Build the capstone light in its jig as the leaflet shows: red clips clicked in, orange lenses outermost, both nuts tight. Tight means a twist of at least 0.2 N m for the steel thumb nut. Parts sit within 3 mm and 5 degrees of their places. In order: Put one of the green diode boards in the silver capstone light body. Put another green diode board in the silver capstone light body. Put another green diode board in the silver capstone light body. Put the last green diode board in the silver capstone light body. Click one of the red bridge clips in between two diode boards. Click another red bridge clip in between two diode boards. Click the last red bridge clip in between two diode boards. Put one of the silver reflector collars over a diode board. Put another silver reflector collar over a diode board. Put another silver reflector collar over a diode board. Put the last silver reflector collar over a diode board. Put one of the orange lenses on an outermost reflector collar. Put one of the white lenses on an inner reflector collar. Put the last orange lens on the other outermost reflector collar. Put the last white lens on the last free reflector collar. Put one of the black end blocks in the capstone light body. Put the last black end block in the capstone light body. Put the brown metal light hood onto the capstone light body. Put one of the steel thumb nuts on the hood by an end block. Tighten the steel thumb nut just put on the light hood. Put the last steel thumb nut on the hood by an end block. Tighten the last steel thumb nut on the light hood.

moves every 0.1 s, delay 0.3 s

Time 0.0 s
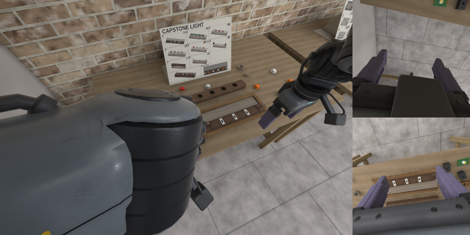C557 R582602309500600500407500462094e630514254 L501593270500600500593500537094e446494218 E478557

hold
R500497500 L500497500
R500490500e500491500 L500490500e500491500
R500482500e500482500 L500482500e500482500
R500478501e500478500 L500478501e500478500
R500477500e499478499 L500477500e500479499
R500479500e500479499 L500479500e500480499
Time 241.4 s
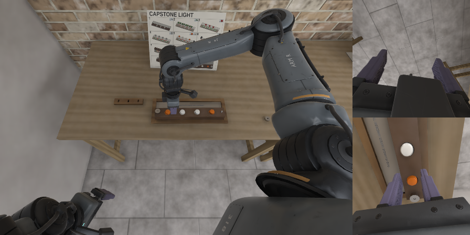C563 R506661340500600501514501401037e576566345 L450623235500600500545500589094e430507178 E448563

R552500498500476499500
R552500498499476500500
R553500498500477500500
R554500498500477500500
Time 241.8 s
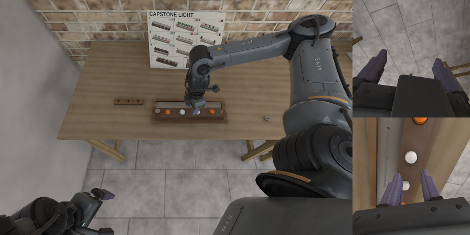C563 R529661339500600501548501412037e601567338 L450623235500600500545500589094e430507178 E448563

R553501498500476499500
R552501498500476499500
R552500497500477500500e537489461
R553500497500477500500e531475460
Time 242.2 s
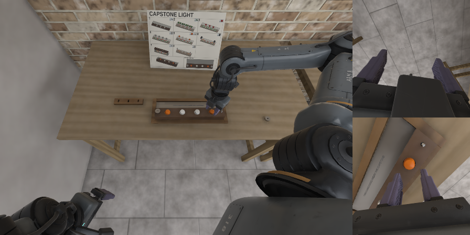C563 R553661338499600500576501435037e623569322 L450623235500600500545500589094e430507178 E448563

R554500499500476500500e524475462
R552499500500476500500
R552499498500476500500
R552500498500477500500
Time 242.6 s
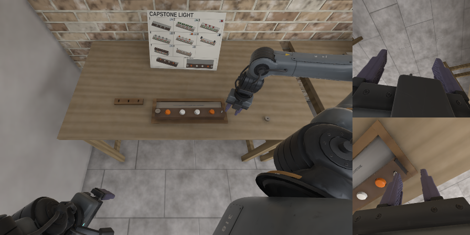C563 R577661337500600500594500466037e638562304 L450624235500600500545500589094e430507178 E448563

R553501498500477499500e511487468
R553500498500477499500e509489470
R551501498500478500500e506489474
R546503498500479500500e503490481
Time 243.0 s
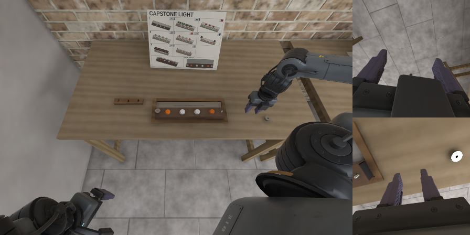C563 R600660337500600500600500502037e645554288 L450623235500600500545500589094e430506177 E448563

R531507498500482500500
R515510499500487500500
R505507500500493500500
hold
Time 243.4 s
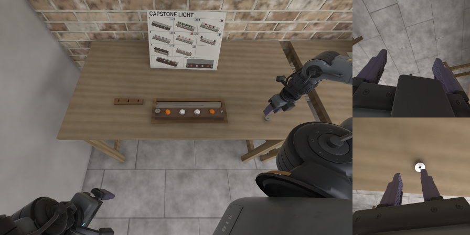C563 R622661336500600500594500534037e646550280 L450623235500600500545500589094e430506177 E448563

hold
hold
R499511499
R499522499
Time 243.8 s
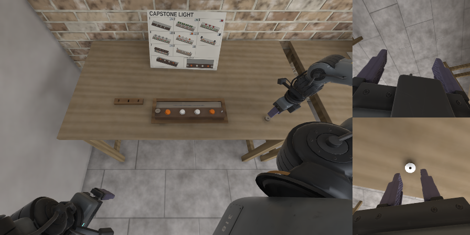C563 R624664336500600500590500543037e646550280 L450623235500600500545500589094e430506177 E448563

R498525500500501499500e500513510
R499524500e499514511
R499521500e499510508
R500516500
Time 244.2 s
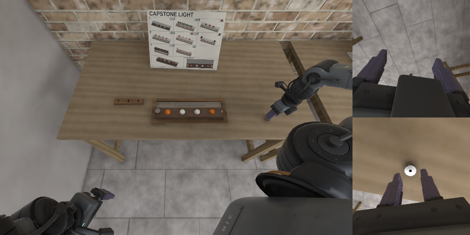C563 R624672335501600500591499542037e646554284 L450623235500600500545500589094e430506178 E448563

R500508500
hold
R500500500
hold
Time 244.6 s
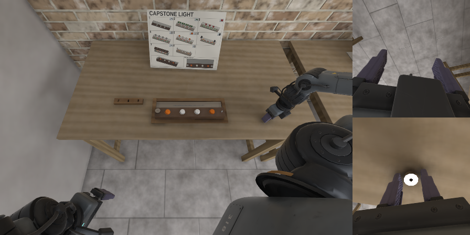C563 R623678335501600500591499542037e646557287 L450623235500600500545500589094e431506177 E448563

R500500500500500500463
hold
hold
hold
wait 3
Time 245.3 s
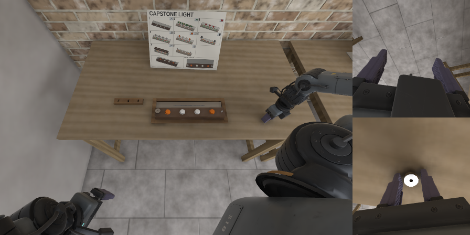C563 R623678335501600500591499542026e646557287 L450623235500600500545500589094e431506177 E448563

hold
R500487500
R500473500500498500500
R497462500500489500500e502481485
R491458500500480500500e500479487
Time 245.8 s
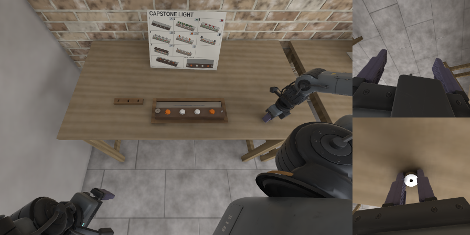C563 R623676335501600500591499542026e646556286 L450623235500600500545500589094e431506177 E448563

R476468502499475501500e497484500
R461482504499473501500e494493515
R451492505500473500500e492500525
R448497505500473500500e490506531
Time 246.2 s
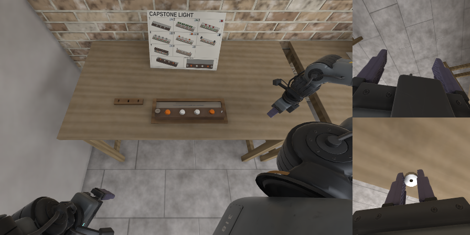C563 R618660336500600501577499564026e645548282 L450623235500600500545500589094e430507178 E448563

R448499505500474500500e488508534
R448498505500475500500e486511536
R447498505500475500500e483514538
R447499505499475501500e479515539
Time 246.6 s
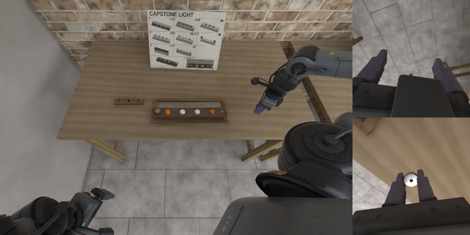C563 R596658338500600501544499590026e641550295 L450623235500600500545500589094e430506178 E448563

R451499505499476500500e478515537
R455498504500478500500e477516533
R466499503500483500500
R478500502500489500500
